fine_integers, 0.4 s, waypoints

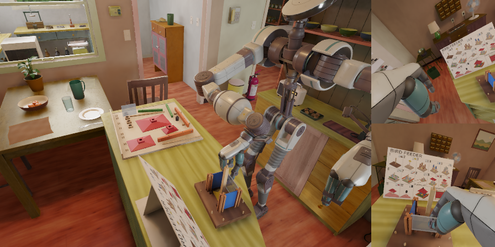R 636 308 126, 16 31 -94, 94 -35 4, 0, tips 22 49 153, 25 67 155, 8 52 78. L 580 633 348, 0 0 -100, -98 -20 0, 15, tips 21 -33 153, 23 -83 155, 8 -54 93. Base. Camera 1108 766 822, -40 -72 -56, -88 47 2
63552,30797,12649,-24119,-16840,-4609,0,2219,4865,15275,2536,6713,15460,798,5207,7850,57976,63262,34786,-24336,19850,-75,1503,2136,-3298,15328,2309,-8294,15496,818,-5388,9308,0,0,0

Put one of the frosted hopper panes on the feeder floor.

63513,30808,11784,-24254,-16758,-4457,0,2127,4868,15275,2537,6613,15460,798,5207,7750,57933,63263,34709,-24340,19853,-66,1457,2150,-3312,15326,2281,-8193,15487,809,-5399,9331,3,60,8
